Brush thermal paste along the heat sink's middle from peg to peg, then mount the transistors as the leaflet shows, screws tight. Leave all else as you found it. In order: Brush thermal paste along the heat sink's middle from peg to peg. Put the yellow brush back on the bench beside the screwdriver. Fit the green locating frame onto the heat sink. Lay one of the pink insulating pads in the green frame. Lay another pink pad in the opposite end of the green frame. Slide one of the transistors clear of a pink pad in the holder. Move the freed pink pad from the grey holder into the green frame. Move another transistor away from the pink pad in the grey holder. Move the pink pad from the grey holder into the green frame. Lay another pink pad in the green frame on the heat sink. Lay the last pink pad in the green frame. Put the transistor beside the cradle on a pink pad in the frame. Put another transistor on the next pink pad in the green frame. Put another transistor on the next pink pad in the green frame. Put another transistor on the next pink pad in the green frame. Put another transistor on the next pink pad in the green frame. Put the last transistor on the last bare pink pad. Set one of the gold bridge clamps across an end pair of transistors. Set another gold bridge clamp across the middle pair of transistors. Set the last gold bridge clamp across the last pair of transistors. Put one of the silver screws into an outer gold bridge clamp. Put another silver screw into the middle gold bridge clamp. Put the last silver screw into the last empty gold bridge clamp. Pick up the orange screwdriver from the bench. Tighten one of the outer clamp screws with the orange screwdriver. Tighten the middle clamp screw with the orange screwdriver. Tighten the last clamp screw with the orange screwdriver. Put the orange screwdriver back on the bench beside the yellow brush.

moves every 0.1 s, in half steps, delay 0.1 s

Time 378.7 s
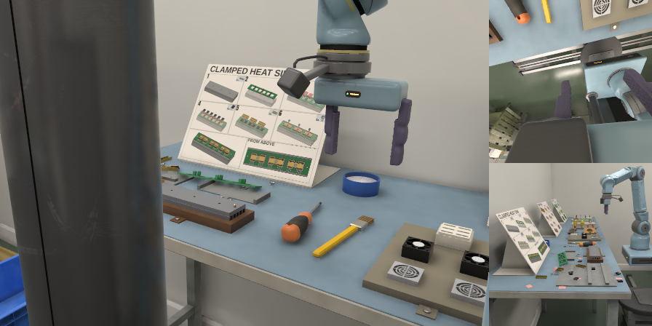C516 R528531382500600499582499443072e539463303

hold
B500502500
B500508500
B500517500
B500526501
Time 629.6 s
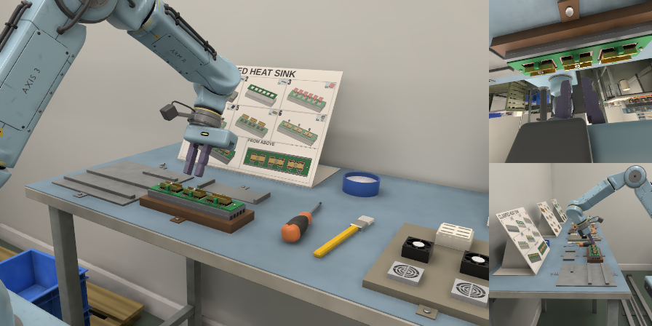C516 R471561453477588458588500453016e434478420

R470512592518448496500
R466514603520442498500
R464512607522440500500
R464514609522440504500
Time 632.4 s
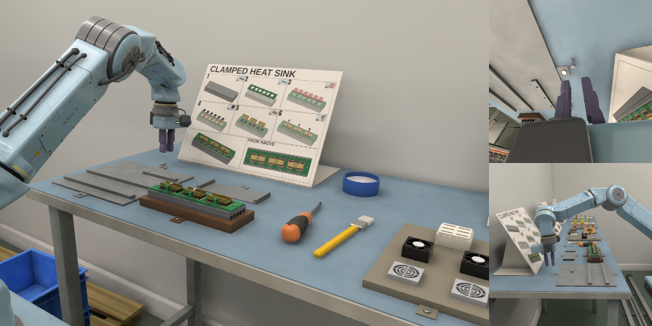C516 R446569525494599492558510581016e434500451

R492494504484500478500
R490514506477500466500
R488524508477500466500
R490520504482500474500
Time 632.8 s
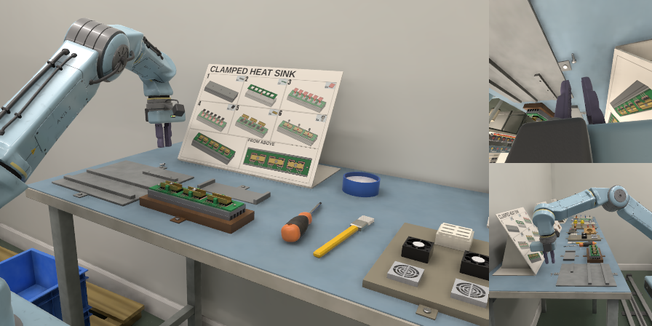C516 R445568526513597478560510579016e425503459

R496516502490500484500
R500512500
R500508500
R500506500
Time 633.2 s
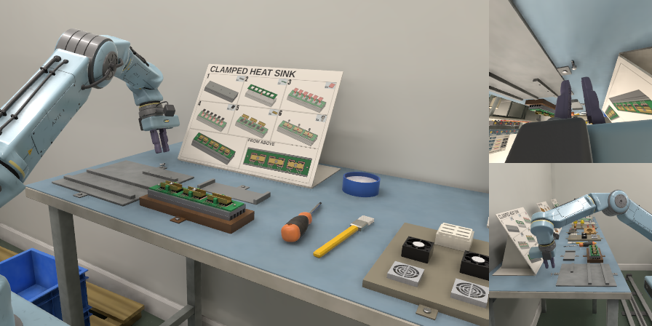C516 R444572526522594472561509579016e422505462

hold
hold
hold
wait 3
R502506498502504498500
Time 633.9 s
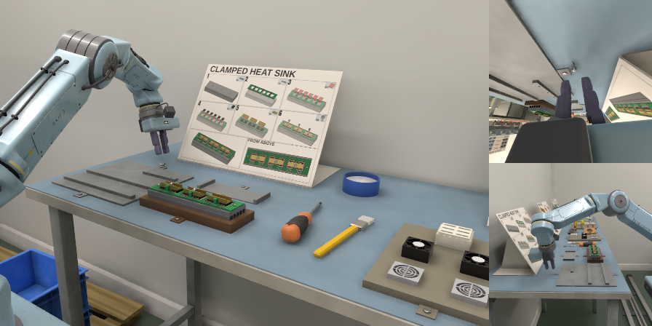C516 R444572526522594472561509579016e422506462

R502514496504508496500
R504520496508512494500
R504524494510514492500
R504522494508510494500
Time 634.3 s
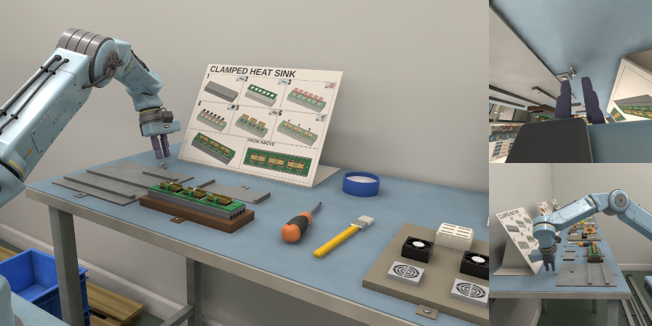C516 R445576525524594475567502574016e423504461

R504518496504504496500
R504512498
R502508498
hold
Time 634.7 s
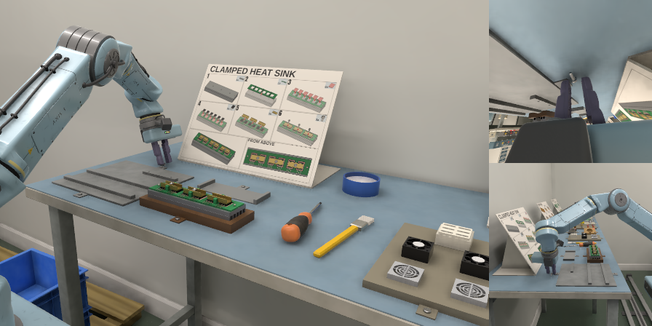C516 R445579525525594476569500573016e423504460

hold
R500500500500500500492
hold
hold
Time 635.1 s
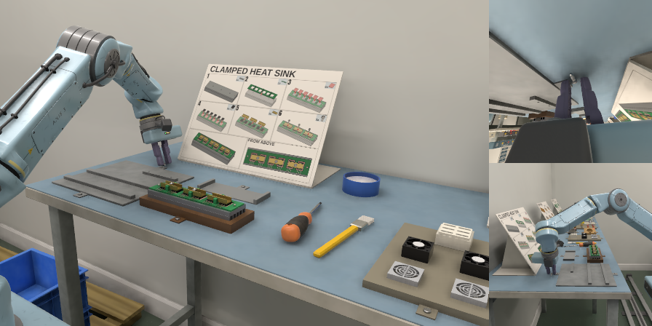C516 R445579525525594476569500573009e423504460

hold
hold
R500500500500500500497
hold
hold
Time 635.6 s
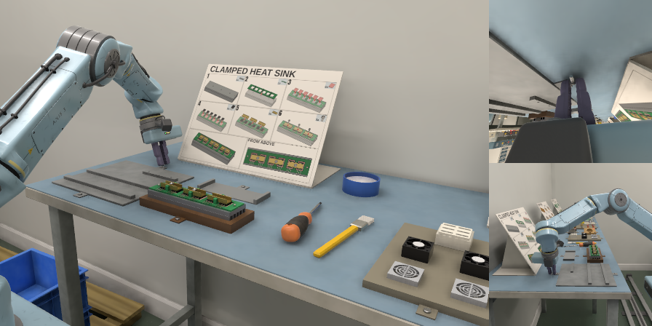C516 R445579525525594476569500573008e423504460

R500488500
R500472500
R500448498500502500500
R502432490500504500500
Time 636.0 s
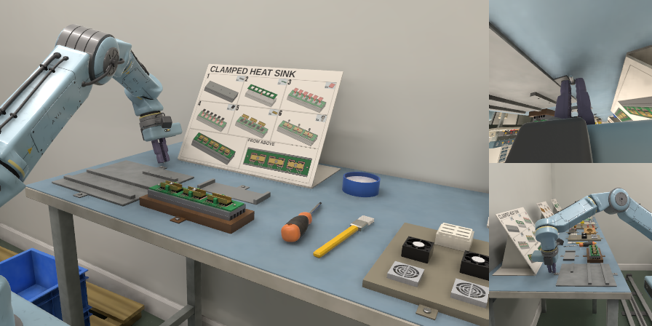C516 R445575525525594476569500572008e422502459

R510430472498512498500
R521442450496520496500
R529464426494530496500
R536480405492540494500e519458450
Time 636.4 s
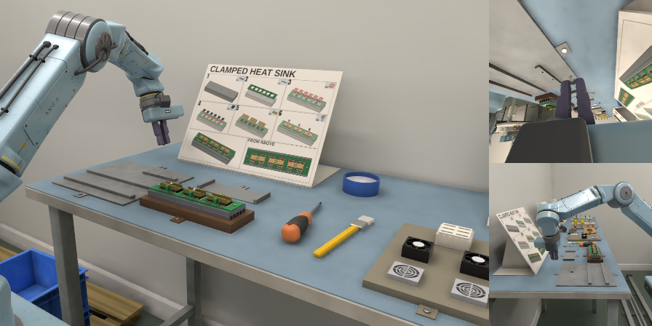C516 R448562517524593472576500564008e422493451

R542494395488544494500
R542498391488546494500
R542500391488546496500
R542500391488546498500
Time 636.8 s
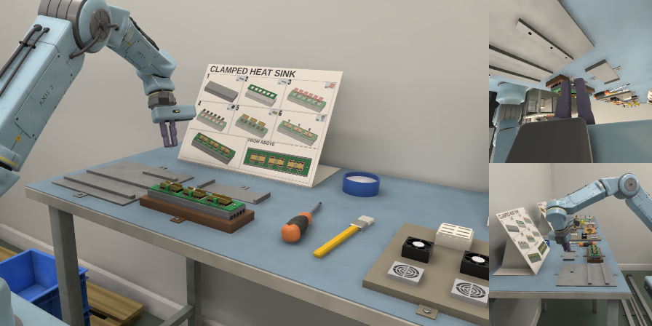C516 R456560494517589458593500536008e426486440

R540500391486546498500
R540498391486546498500
R540500393488546500500
R540500391488548502500
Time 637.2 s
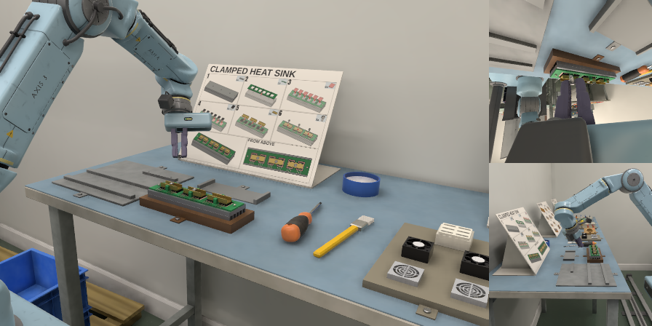C516 R465560470501585447600500502008e429481431

R538498393486546502500
R538498395486544502500
R538500397488544504500
R536504403490542504500
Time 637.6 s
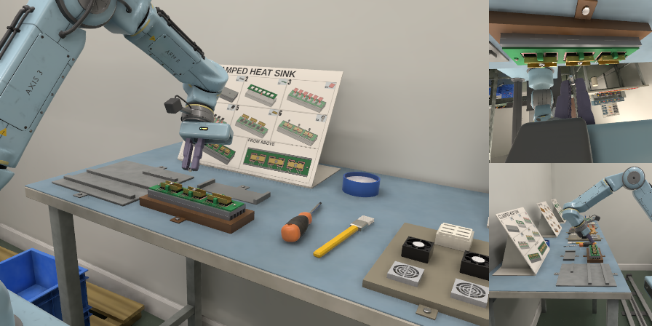C516 R473559446480579442595500468008e434479423

R531516419490536504500
R525528440492528504500
R517542464496518504500
R508546484498508502500
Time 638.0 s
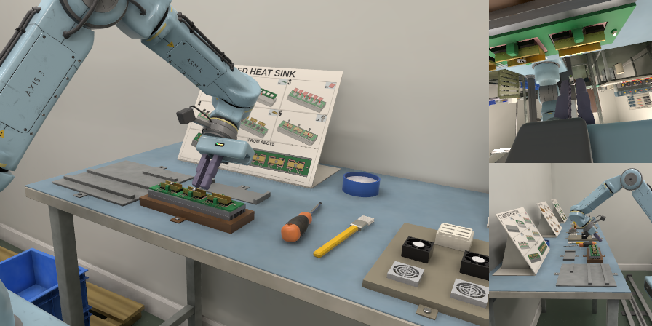C516 R479564430463575444584500445008e441481420

R504538496
R502526500
R502512504
R504504508
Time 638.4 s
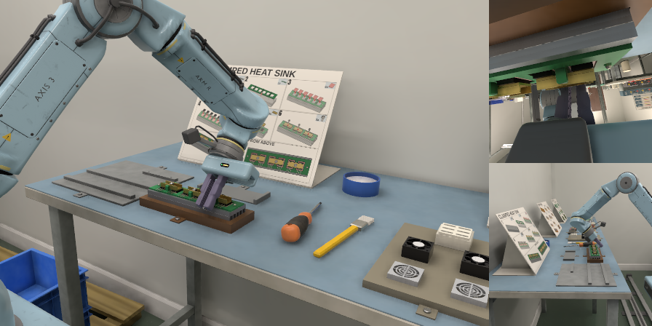C516 R479571429462574445583500444008e444484421

R504498508506500496500
R504496504510500492500
R504494504512500492500
R504494506512500492500
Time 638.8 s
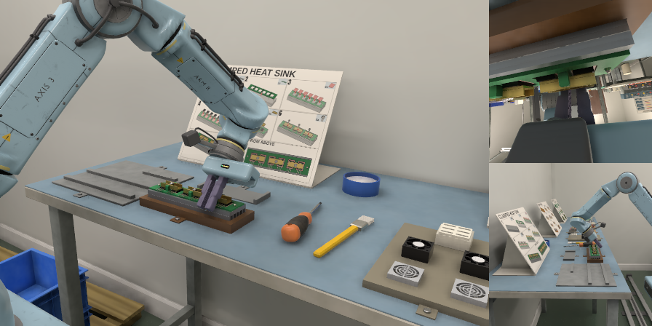C516 R480571430464578448583500444008e443482420

R504494506512500490500
R504494508512498490500
R506496508512500492500
R506496508514500492500
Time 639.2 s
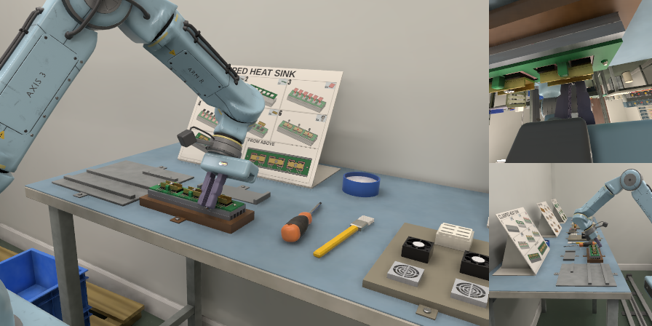C516 R480570431469584455583500444008e440479417

R506498506514498492500
R504498506512500490500
R504498508512500490500
R504498508512500492500
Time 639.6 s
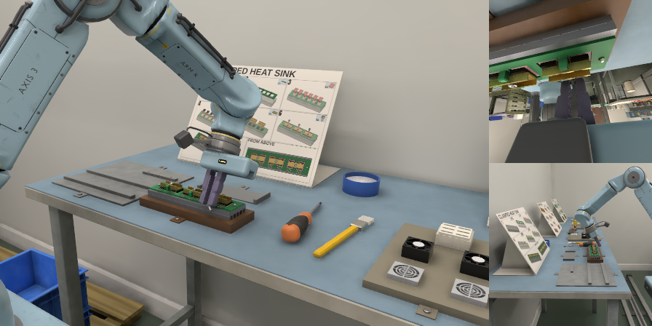C516 R481570431474589462582500443008e438477414

R504494504
R502488502504500498500
R502478502
R500472502
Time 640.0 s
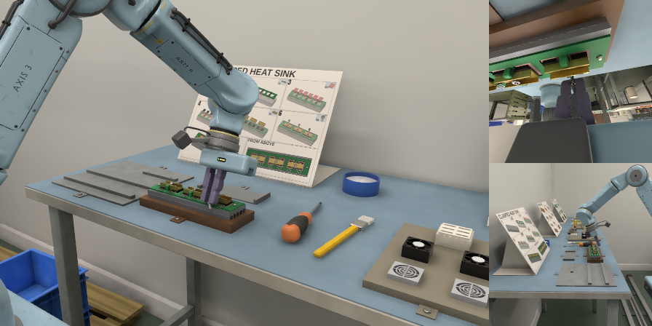C516 R481568432477591466582500443008e436475412

R500476502
R502482504
R506492510
R512498516
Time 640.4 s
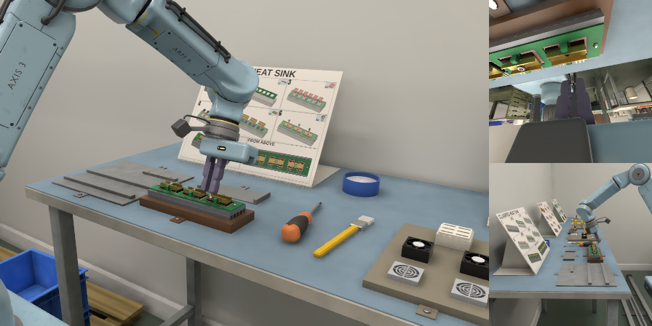C516 R482563433477591467582500443008e435474411

R514502520
R514502522
R512500518
R508500510
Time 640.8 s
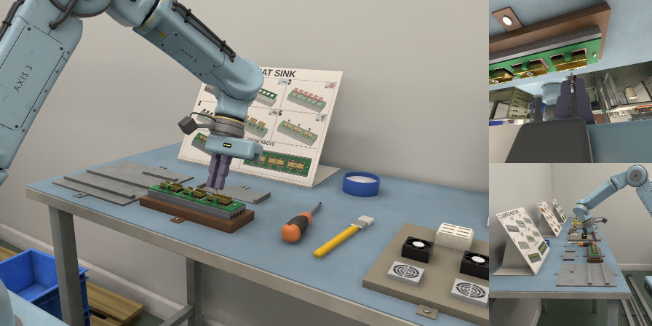C516 R485563437477591467583500443008e437477414

R504500504
hold
hold
hold
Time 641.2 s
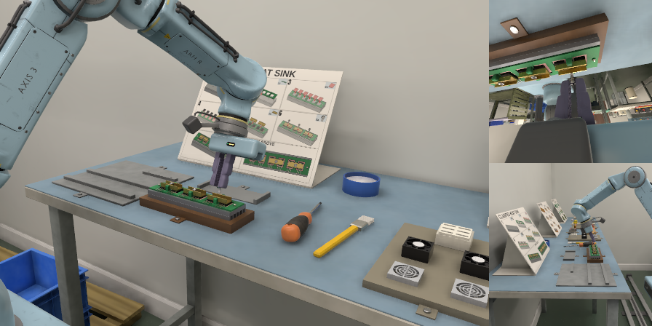C516 R485563438477591467582500443008e438477415

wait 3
R500502500496500502500
R500504500492500506500
R500508502486500510500
R500508502482500512500
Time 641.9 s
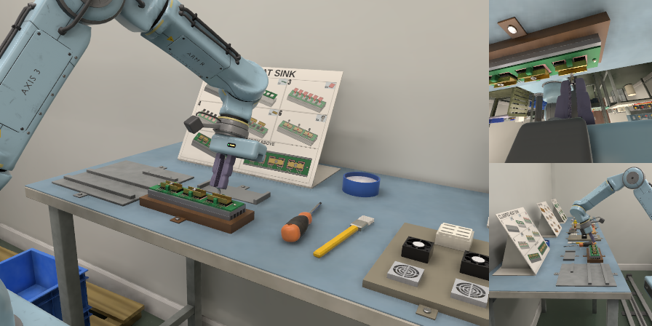C516 R486564438473588461582500443008e440479417

R500508502484500512500
R502508500488500510500
R500508500
R500508500
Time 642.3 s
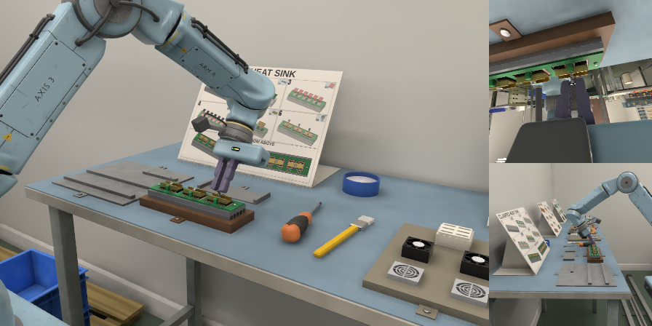C516 R486566439467582454583501444008e444483421

R498508500
R500510500
R500506500
R500504500
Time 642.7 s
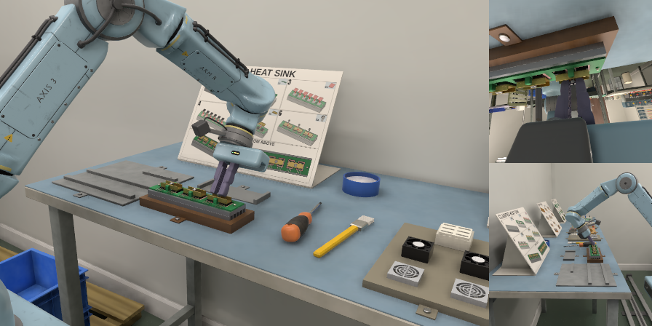C516 R486568438467582454583501444008e444484422

hold
hold
hold
R500500500498500500505
hold
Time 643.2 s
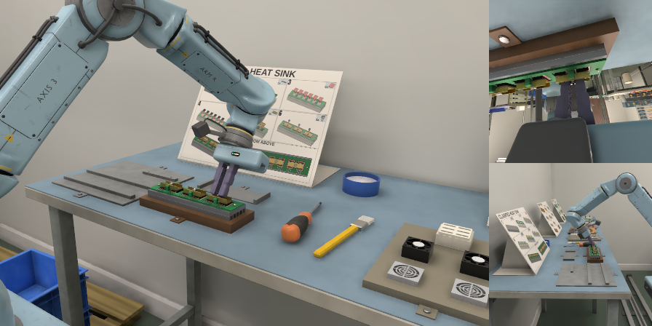C516 R485568438468582453583500444010e444484422

R500500500500500500500
hold
hold
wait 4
R498490500
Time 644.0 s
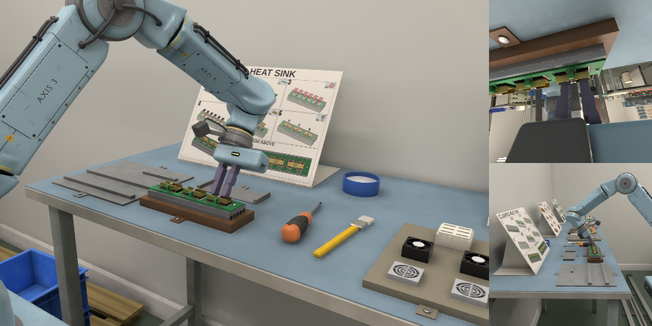C516 R485568438468582453583500444013e444484422

R498480500
R502468498504500498500
R510466494508498494533
R528482482520496486500
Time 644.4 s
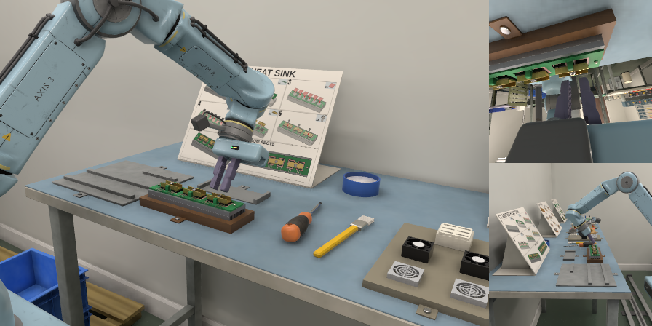C516 R486563438469583455583501444013e442481419

R548504471534494479500
R563514459546494471500
R567516457553494469500
R569514459553492469500
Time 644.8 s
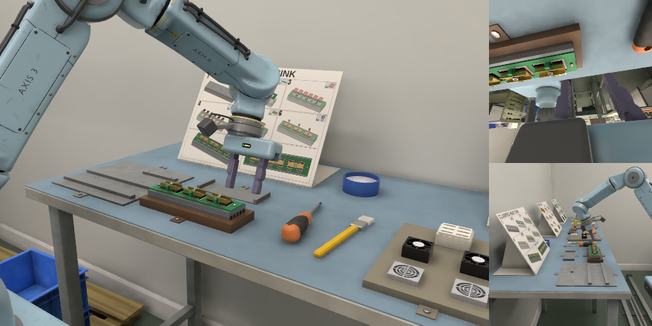C516 R496564431486597479585501447046e439475406

R569514459553492469500
R565512461553494469500e507488420
R559510465546494473500
R544508473536496479500
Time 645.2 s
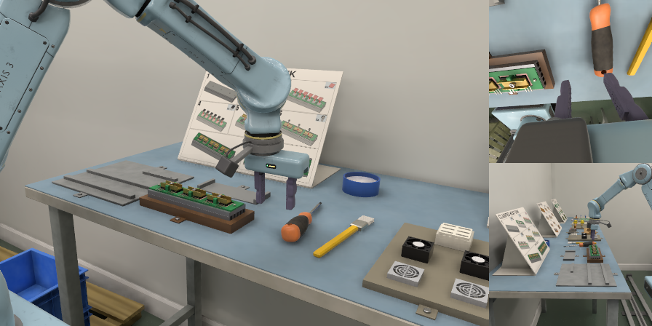C516 R510567423508598517588501452046e441473391

R526510482522498486500
R512510490510500494500
R504508500
R500506502
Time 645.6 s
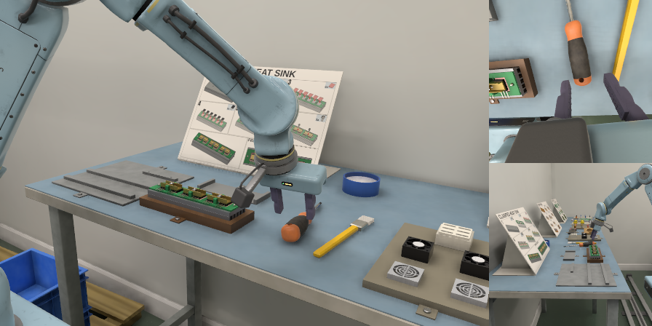C516 R515568420516594530589500454046e443474386

R500504500
hold
hold
hold
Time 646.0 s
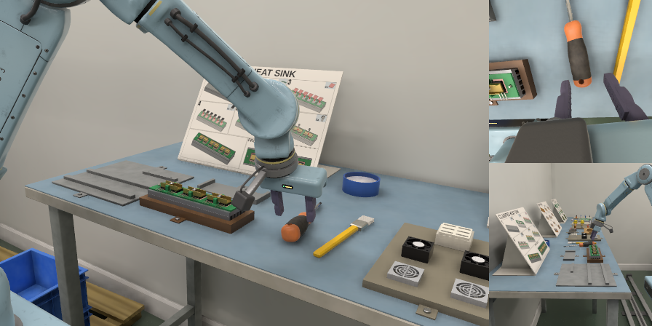C516 R515569420516594530588500453046e443474385

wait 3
R500506502
R500514504
R502524508
R504530510
R506532510
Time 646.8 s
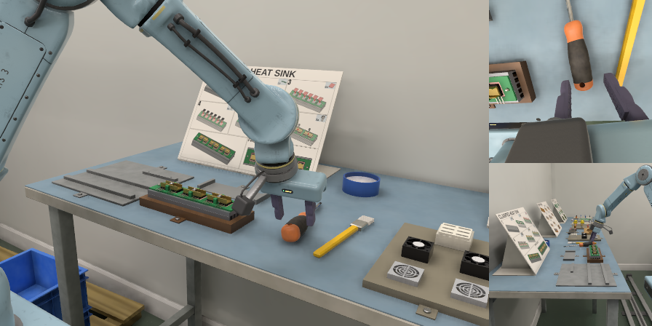C516 R516573421516594530588500453046e446475386

R504530510
R504524508
R502516506
R502508502
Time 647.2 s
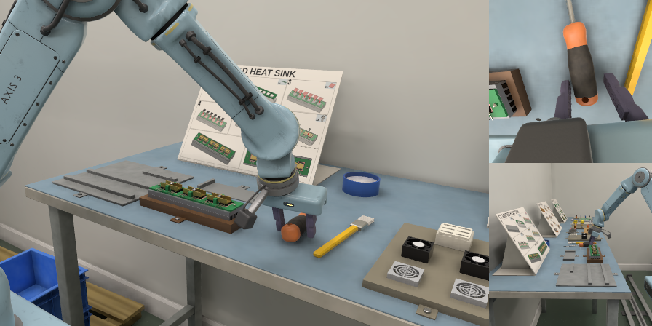C516 R517579423516594530588500453046e449478387

hold
hold
R500500500500500500482
hold
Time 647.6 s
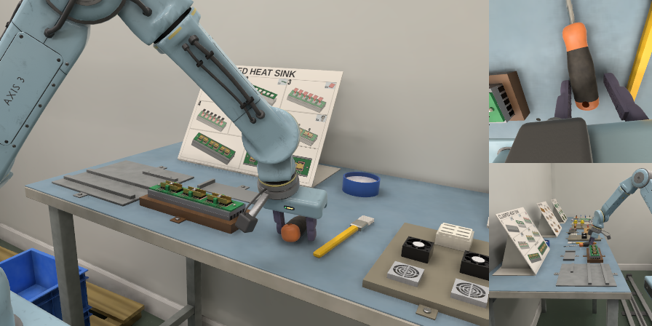C516 R517579423516594530588500453045e450478387

hold
hold
hold
hold
R500500500500500500492
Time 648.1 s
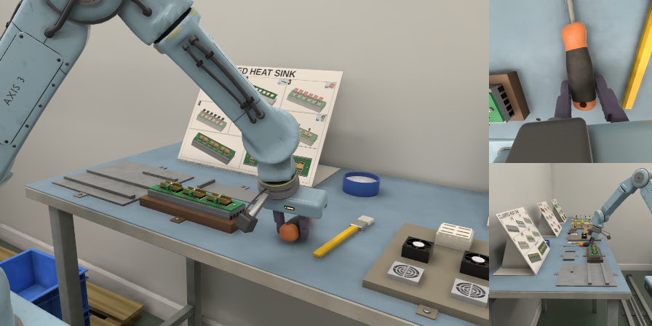C516 R517579423516594530588500453033e450478387

hold
hold
hold
hold
R498488500
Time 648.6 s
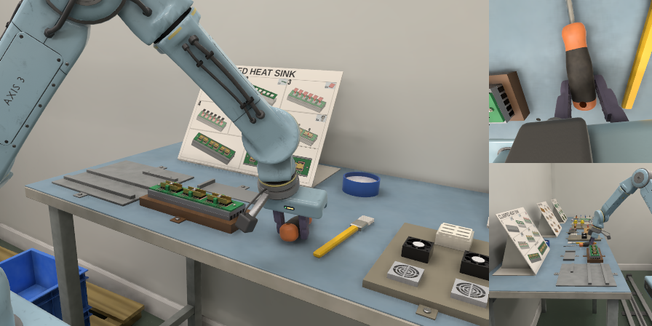C516 R517579423516594530588500453033e450478387

R498474498
R500456498500498500500
R500450496498494500500
R502454490494480502500
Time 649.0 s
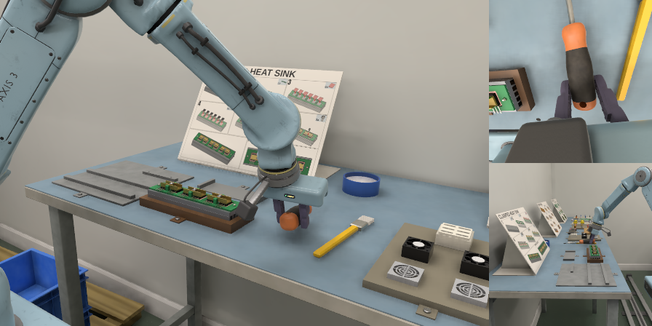C516 R517571422515594530589500455033e445475387

R506466484488464506500
R514474478482446506500
R516474472476432504500
R521472466474426500500
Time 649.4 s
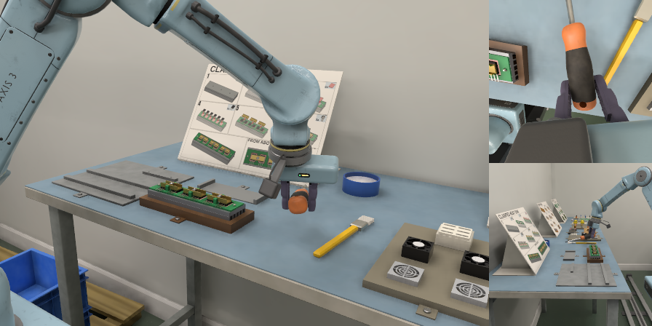C516 R519564418502598520600500493033e448477386

R523470466472422498500
R525468466472420494500
R527468468474420490500
R525470470478426486500
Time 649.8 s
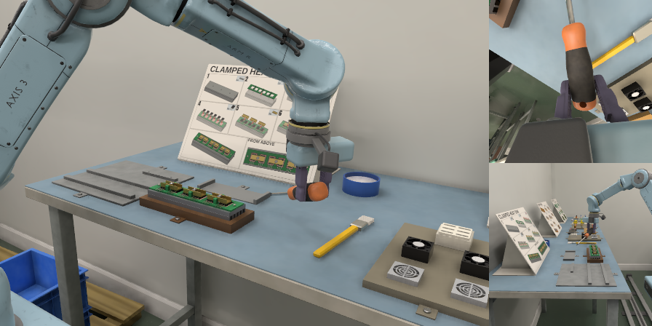C516 R524558410500600500586500551033e451479386

R524476474480434486500
R518484480486448488500
R512496488492464490500
R504510494496482494500
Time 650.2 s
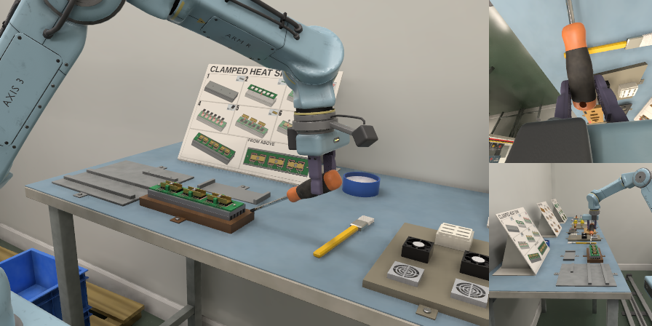C516 R528554406512599491559500581033e449477385

R500518498
R498518500500498500500
R496510502
R492504506
